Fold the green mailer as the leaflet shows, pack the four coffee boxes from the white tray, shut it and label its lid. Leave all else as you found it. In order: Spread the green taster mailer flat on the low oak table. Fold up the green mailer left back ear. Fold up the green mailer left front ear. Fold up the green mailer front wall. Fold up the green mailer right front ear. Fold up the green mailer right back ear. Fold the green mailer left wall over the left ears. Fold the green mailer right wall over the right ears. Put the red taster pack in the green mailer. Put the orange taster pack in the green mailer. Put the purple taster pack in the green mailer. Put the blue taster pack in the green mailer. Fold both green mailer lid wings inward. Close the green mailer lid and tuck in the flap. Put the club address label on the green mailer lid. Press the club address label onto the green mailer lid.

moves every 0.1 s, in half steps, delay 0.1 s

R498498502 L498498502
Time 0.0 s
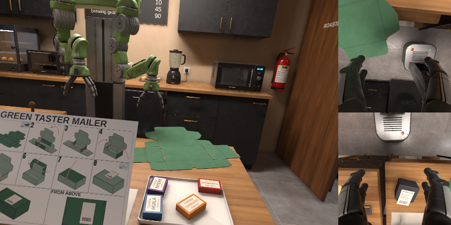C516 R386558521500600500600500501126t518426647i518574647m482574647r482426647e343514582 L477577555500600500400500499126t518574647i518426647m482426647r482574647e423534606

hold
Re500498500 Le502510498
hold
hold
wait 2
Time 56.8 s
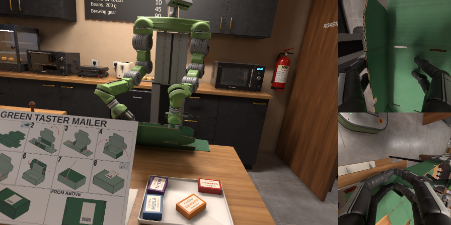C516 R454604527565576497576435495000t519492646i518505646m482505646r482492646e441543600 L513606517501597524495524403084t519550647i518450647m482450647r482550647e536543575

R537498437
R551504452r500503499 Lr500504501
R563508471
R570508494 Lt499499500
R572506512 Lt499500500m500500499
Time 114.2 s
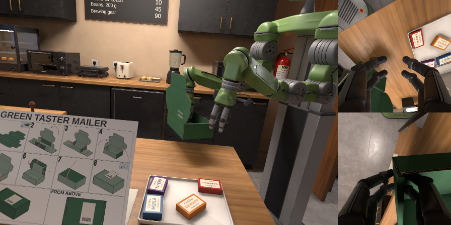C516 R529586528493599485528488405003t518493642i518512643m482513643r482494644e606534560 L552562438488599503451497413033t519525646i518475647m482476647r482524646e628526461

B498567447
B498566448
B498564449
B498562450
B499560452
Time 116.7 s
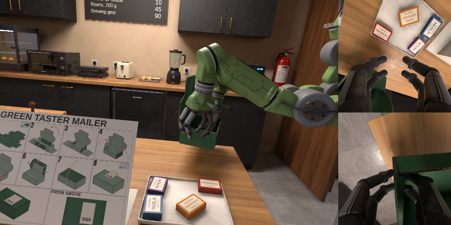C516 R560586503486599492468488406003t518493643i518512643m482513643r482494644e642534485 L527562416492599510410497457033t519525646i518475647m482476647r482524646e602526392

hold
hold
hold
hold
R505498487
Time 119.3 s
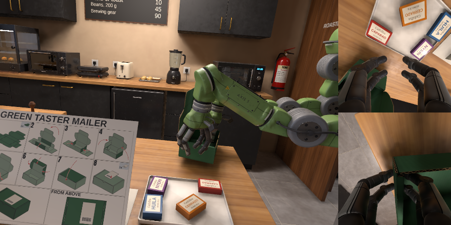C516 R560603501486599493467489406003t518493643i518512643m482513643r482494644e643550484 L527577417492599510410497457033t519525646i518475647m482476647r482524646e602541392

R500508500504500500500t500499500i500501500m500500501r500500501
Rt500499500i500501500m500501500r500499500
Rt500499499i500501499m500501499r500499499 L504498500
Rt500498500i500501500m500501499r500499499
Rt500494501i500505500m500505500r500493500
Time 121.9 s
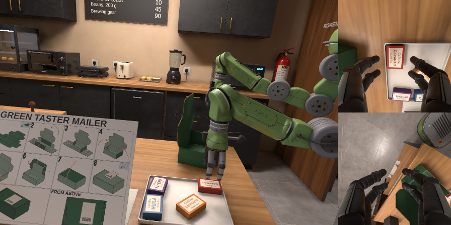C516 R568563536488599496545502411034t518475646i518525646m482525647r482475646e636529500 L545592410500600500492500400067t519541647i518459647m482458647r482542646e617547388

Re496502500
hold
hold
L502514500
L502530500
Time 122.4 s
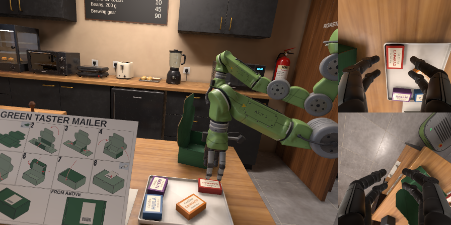C516 R568563536488599496546503411034t518475646i518525646m482525647r482475646e636530500 L545592410500600500492500400067t519541647i518459647m482458647r482542646e617547388

L502538500
L502540500
L502544500
L502546500t500497500i500503500m500503500r500497500
L502530500t500491500i500508500m500508500r500492500
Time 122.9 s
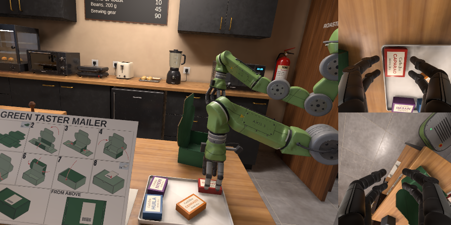C516 R568563536488599497546503411034t518475646i518525646m482525647r482475646e636530499 L545603410500600500492500400067t519541647i518459647m482458647r482542646e618552388

L502512498t500488500i500512500m500512500r500488500
Lt500493500i500507500m500508500r500493500
Lt500496499i500506499m500506499r500494499
Lt500492498i500515497m500513497r500488498
L502500498500502500500t500487496i500522494m500521494r500480495
Lm500520495
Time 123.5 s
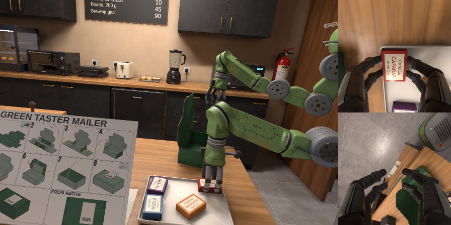C516 R568563536488599496546503411034t518475646i518525646m482525647r482475646e636530500 L545606410500600500492500400050t519532646i518466646m482467646r482533646e619554388

hold
hold
L502450500
L498406504
L489394527500504502500
L478414553500510500500
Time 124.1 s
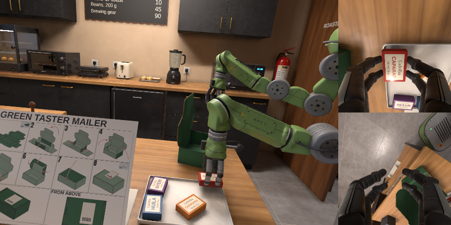C516 R568563536488599497546503411034t518475646i518525646m482525647r482475646e636530499 L545595411500600500491500400049t519532646i518467646m482468646r482533646e617547389

L465440580500514498500
L459466597500516498500
L464480607500518500500
L476484609502516502500
L500488611502510502500
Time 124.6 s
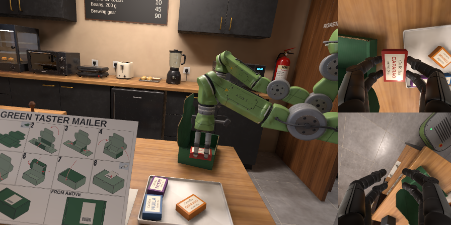C516 R567563536488599497546503411034t518475646i518525646m482525647r482475646e636530499 L536583434501600499477499403049t519532646i518467646m482468646r482533646e602537402

L522494610502506502500e492490555
L537496611502504502500e500494554
L537498611502504502500e500490556
L535498611502504502500e499484561
Re496498502 L537500611502504500500e497484563
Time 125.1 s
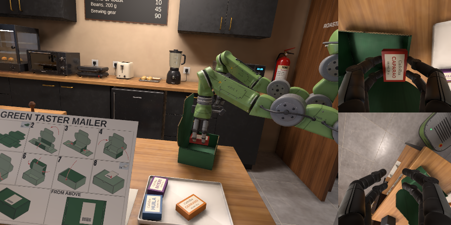C516 R568563536488599497546503411034t518475646i518525646m482525647r482475646e636530499 L542582463500600499472499404049t519532646i518467646m482468646r482533646e601533417

L536508605
L533522595502502502500
L521560560502502502500
L509592523
L502604502
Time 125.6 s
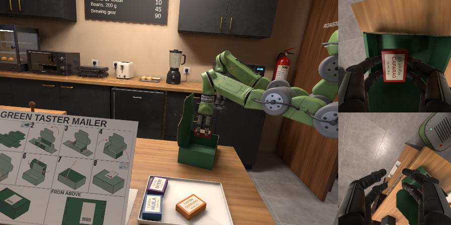C516 R568563536488599496546503411034t518475646i518525646m482525647r482475646e636530499 L549591486500600499470499405049t519532646i518467646m482468646r482533646e600534429

L502590496
L502556496
hold
L500502496
hold
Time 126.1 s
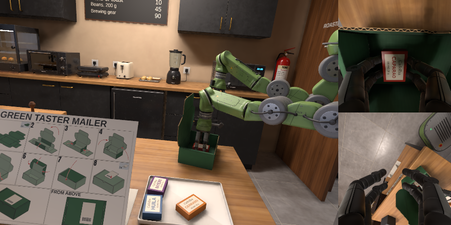C516 R568563536488599496546502411034t518475646i518525646m482525647r482475646e636530499 L549606486500600500470500405049t519532646i518467646m482468646r482533646e601540429

Lt500491498i500515497m500513497r500485497
Lt500497499i500505499m500505499r500495499
Lt500501500i500499500m500499500r500501500
Lt500501500i500499500m500499500r500501500
Lt500502500i500498500m500498500r500501500
Lt500502500i500498500m500498500r500502500
Lt500504500i500496500m500496500r500504500
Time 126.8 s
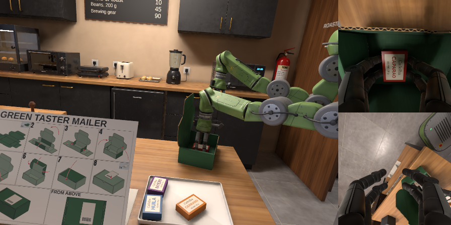C516 R568563536488599496546502411034t518475646i518525646m482525647r482475646e636530499 L549606486500600500470500405054t519535646i518464646m482465646r482535646e601540429

Lt500503500i500496500m500497500
R502498498
Lr500501500
L502490498
L502454498
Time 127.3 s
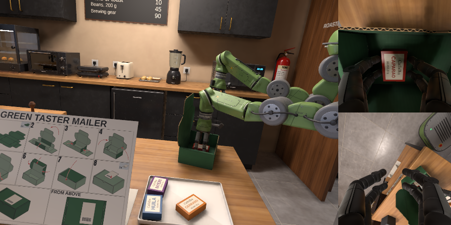C516 R568563536488599496546502411034t518475646i518525646m482525647r482475646e636530499 L549606486500600500470500405061t519538646i518461646m482462646r482538646e601540429

L502416496m500499500
L498398484500498500500i500501500
L492406465500494500500t500503500i500498500m500497500r500503500
L482440434500488498500t500504500i500497500m500496500
L473476406498482498500r500503500
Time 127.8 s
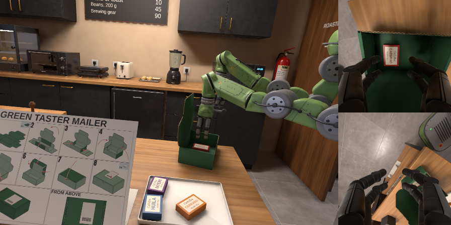C516 R568563536488599496546502411034t518475646i518525646m482525647r482475646e636530499 L547585480499600501474501403064t519540646i518460646m482460646r482540646e601532424

L470496393498480498500
L468498391498480498500
L470500391498480498500
L470500391498478500500
L470502393500476500500
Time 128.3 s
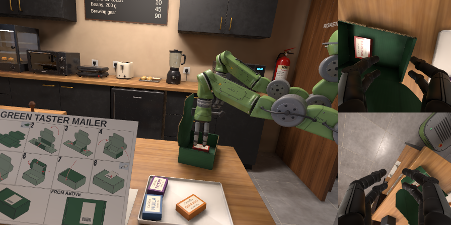C516 R568563536488599496546502411034t518475646i518525646m482525647r482475646e636530500 L538585452500600500492500400067t519542646i518458646m482458646r482541646e602535409

L472502394500476500500
L478506392498470498500
L484510391498466500500
L486512391498462500500
L488512391498460500500
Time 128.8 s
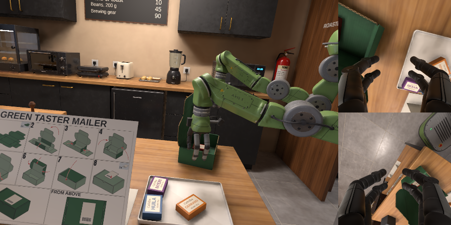C516 R568563536488599496546502411034t518475646i518525646m482525647r482475646e636530500 L532587425500600501520501402068t519542646i518458646m482458646r482541646e604537396

L488512393500460500500
L488514393500462500500
L488514393498462500500
L486512393498462500500
L486512393498460500500
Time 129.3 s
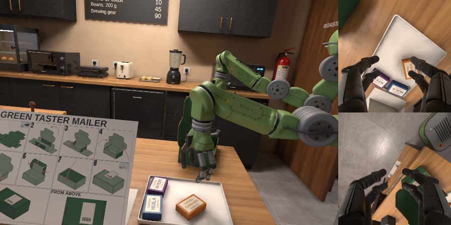C516 R568563536488599496546502411034t518475646i518525646m482525647r482475646e636530500 L529591397500600501553501415068t519542646i518458646m482458646r482541646e605539386

L489510401498464500500
L495506436500476500500
hold
hold
hold
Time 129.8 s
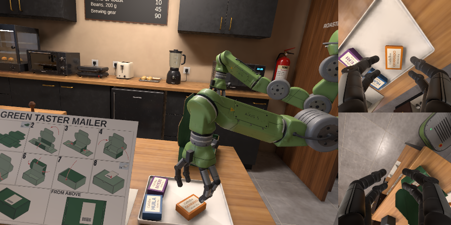C516 R568563536488599497546503411034t518475646i518525646m482525647r482475646e636530500 L527592383500600501567501426068t519542646i518458646m482458646r482541646e604539381

hold
L500516500
L498532498
L498540498
L498540500
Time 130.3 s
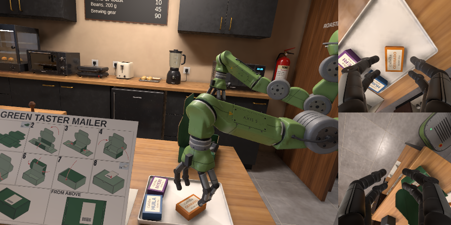C516 R568563536488599497546503411034t518475646i518525646m482525647r482475646e636530500 L526597383500600501567500426068t519542646i518458646m482458646r482541646e603541381

L498546500
L500550500t500497500i500503500m500503500r500497500
L502532500t500492500i500509500m500509500r500491500
L502512500t500488500i500512500m500512500r500488500
Lt500492501i500508501m500508501r500493501
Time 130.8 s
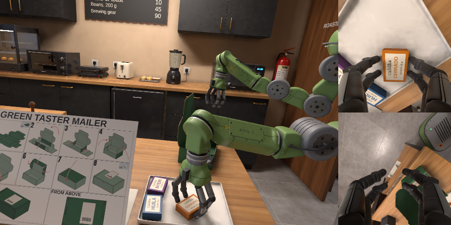C516 R568563536488599497546503411034t518475646i518525646m482525647r482475646e636530499 L526607383500600500567500426054t519535646i518465646m482465646r482535646e603546381

Lt500496500i500506499m500506499r500494499
Lt500492498i500514497m500514497r500487497
Lt500487496i500521494m500521494r500479494
Li500519495m500520495r500480495
hold
Lm500518496
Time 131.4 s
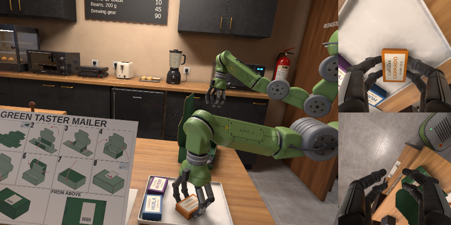C516 R568563536488599497546503411034t518475646i518525646m482525647r482475646e636530500 L526607383500600500567500426049t519532646i518467646m482467646r482532646e603546381

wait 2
L502454500
L502410504500502500500
L504394522498510500500
L509410545498520500500
L514440575500532498500
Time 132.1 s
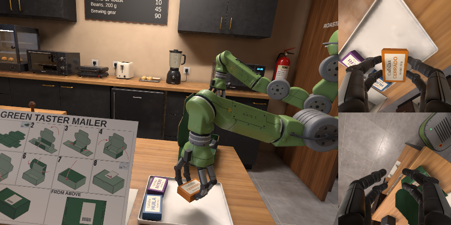C516 R568563536488599497546503411034t518475646i518525646m482525647r482475646e636530499 L526591386499600500564500423049t519532646i518467646m482467646r482532646e603539382

L517470599500542498500
L516486609500546498500
L516490611500546500500
L518488611502546500500
L518488609502546500500
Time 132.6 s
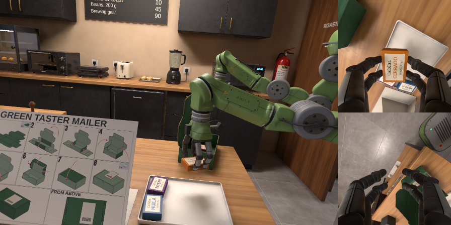C516 R568563536488599497546503411034t518475646i518525646m482525647r482475646e636530499 L530584415500600499527499404049t519532646i518467646m482467646r482532646e604535393

Re498498502 L518490609502546500500e487500546
L520492608502544500500
L524492606502540500500
L528492606502534500500
L532496605502530500500
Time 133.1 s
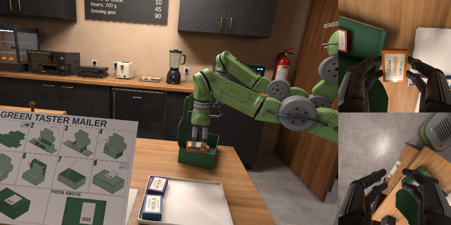C516 R568563536488599497546503411034t518475646i518525646m482525647r482475646e636529499 L536583443500600500490500401049t519532646i518467646m482467646r482532646e602533405

L534500603500526500500
L531514595500524502500
L527534581502522502500
L518568548
L508592517502504500500
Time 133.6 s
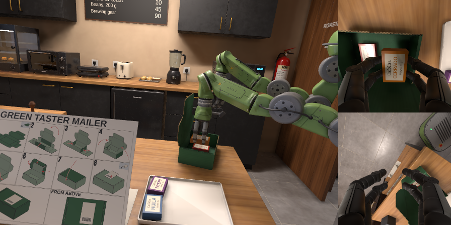C516 R568563536488599496546503411034t518475646i518525646m482525647r482475646e636529499 L542590466500600499470499405049t519532646i518467646m482467646r482532646e601535417

L502598498
L499584494
L499550494
L500518496
hold
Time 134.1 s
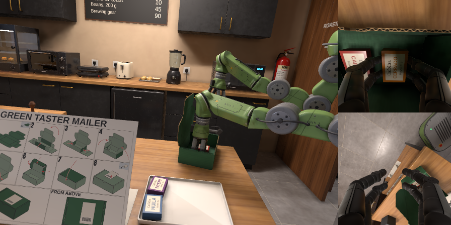C516 R568563536488599496546503411034t518475646i518525646m482525647r482475646e636529499 L542607466501600499470500405049t519532646i518467646m482467646r482532646e601543417

L502500496
hold
hold
hold
L502498496
hold
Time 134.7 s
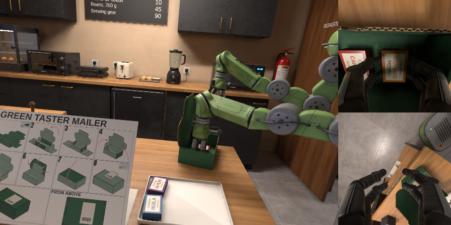C516 R568563536488599496546502411034t518475646i518525646m482525647r482475646e636529499 L542607466500600500470500405049t519532646i518467646m482467646r482532646e602543416

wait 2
Lt500494499i500509498m500510498r500490498
Lt500499500i500501500m500501500r500499500
Lt500501500i500499500m500499500r500501500
Lt500502500i500499500m500499500r500501500
Lt500502500i500498500m500498500r500502500
Lt500503500i500498500m500498500r500502500
Lt500504500i500497500m500496500r500504500
Lm500497500r500503500
Lt500503500m500498500r500502500
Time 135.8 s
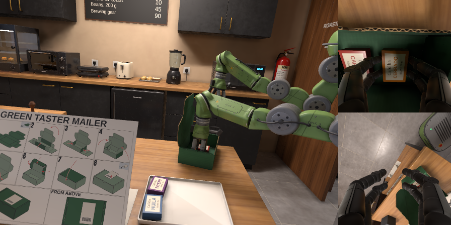C516 R568563536488599496546502411034t518475646i518525646m482525647r482475646e636529499 L542607466500600500470500405058t519537646i518463646m482463646r482537646e602543416

hold
L502476498
L502436498
L499406494500502500500t500499500e496462500
L498398486500506500500t500499500r500501500e494462499
Re498500500 L490416463500516500500t500503500i500496500m500496500r500504500e492470487
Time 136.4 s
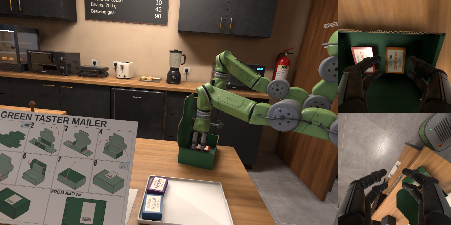C516 R568563536488599496546502411034t518475646i518525646m482525647r482475646e636529499 L542596465500600500470500405061t519539646i518462646m482462646r482538646e602539416

L480454430500532500500
L473486406500544498500
L470498397498548498500
L468496395498550500500
L470494397500548500500
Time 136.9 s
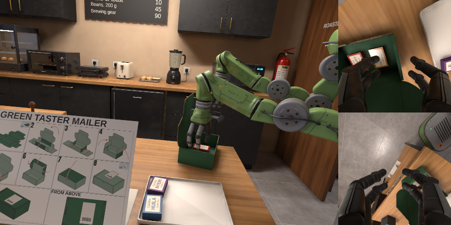C516 R568563536488599496546502411034t518475646i518525646m482525647r482475646e636529499 L536585445500600500440500420067t519542646i518459646m482458646r482541646e601539405

L467492401500548500500
L461494406498552500500
L446502415498556500500
L430512429498560500500
L417520443498562500500
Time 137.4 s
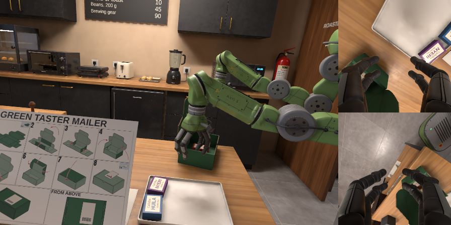C516 R568563536488599496546503411034t518475646i518525646m482525647r482475646e636529499 L524585421500600501410501457068t519542646i518458646m482458646r482541646e593541397

L412524450498562502500
L412526454500562504500
L412526454500564504500
L433518463500550504500
L468506481500526504500e473494495
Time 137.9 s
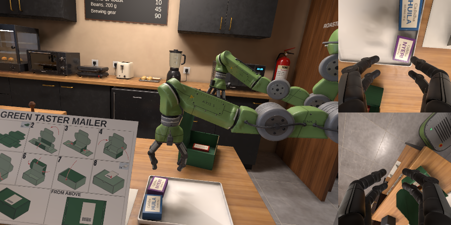C516 R568563536488599497546503411034t518475646i518525646m482525647r482475646e636529499 L502592408502600500401502512068t519542646i518458646m482458646r482541646e575537393

L494500497e496506500
Le502506502
hold
hold
hold
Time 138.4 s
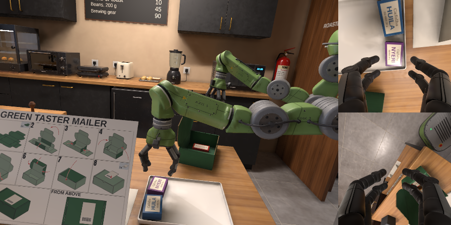C516 R568563536488599497546503411034t518475646i518525646m482525647r482475646e636530499 L499592407500600500402500518068t519542646i518458646m482458646r482541646e575538393

L502500504
hold
hold
hold
L504514500
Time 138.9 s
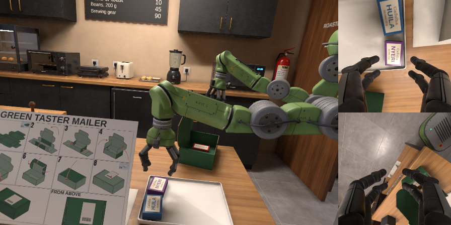C516 R568563536488599497546503411034t518475646i518525646m482525647r482475646e636530499 L499592408500600500402500518068t519542646i518458646m482458646r482541646e575538393

L502530500
L502538498
L502538498
L504544500
L504546500t500497500i500503500m500503500r500497500
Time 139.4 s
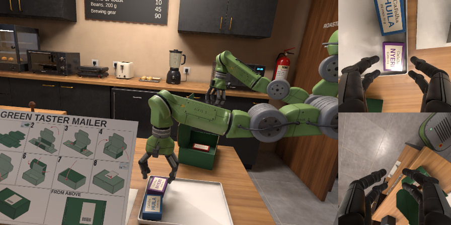C516 R568563536488599497546503411034t518475646i518525646m482525647r482475646e636530499 L499602408500600500402500518068t519542646i518458646m482458646r482541646e575541393

L504530500t500492500i500509500m500509500r500491500
Lt500488500i500512500m500512500r500488500
L504502500t500492501i500507501m500508501r500493501
Lt500497500i500506500m500506500r500494500
Lt500492498i500513497m500512497r500488497
